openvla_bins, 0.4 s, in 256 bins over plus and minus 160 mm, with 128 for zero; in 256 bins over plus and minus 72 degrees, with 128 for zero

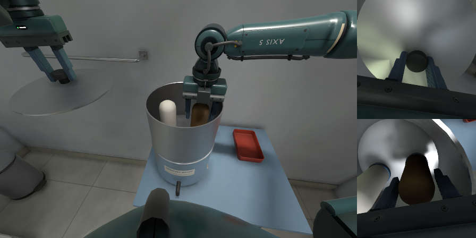R 68 -12 429, -1 74 67, 99 11 -11, 64. L -299 -112 344, 1 73 68, -99 10 -9, 35. Base. Camera 1252, 0 -74 -68

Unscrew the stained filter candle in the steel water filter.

128 128 128 127 184 179 149 128 128 128 128 128 128 0 128 128 128
